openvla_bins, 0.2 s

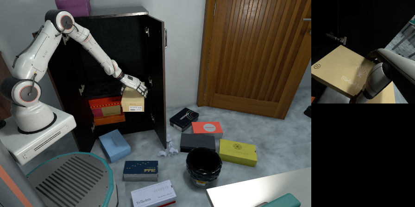R -167 -76 1436, -2 70 71, 100 -3 6, 136, tips 21 -20 172, 30 155 172, 6 153 176, -17 153 172, -40 153 142. Base. Camera 1315, -5 -83 -56

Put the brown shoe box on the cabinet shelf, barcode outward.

131 116 141 126 127 118 255 128 128 128 128 128 128 128 128 128 128 128 128 128 128 128 128 128 128
